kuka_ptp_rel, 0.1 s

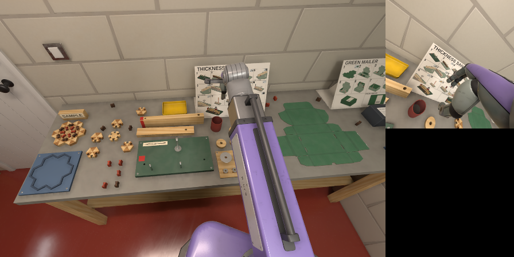R joints -26 104 56 -10 -61 15, 648 272 298, 12 3 -99, 97 21 12, 51, tips 15 15 122, 24 81 123, 6 81 123, -9 32 78, -18 32 70. Torso joints 697. Base. Camera 26 197 829, 57 20 -80, 33 -94 0

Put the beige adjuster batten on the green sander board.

PTP_REL {A1 -1.92, A2 -1.75, A3 -1.9, A4 -1.38, A5 1.83, A6 1.46}
GRIP(50.7)
SET_thumb({thumb_x 1.2, thumb_y 5.4, thumb_z -0.1})
SET_index({index_x -0.2, index_y -1.2, index_z 0.5})
SET_middle({middle_x -1.0, middle_y -2.8, middle_z -0.2})
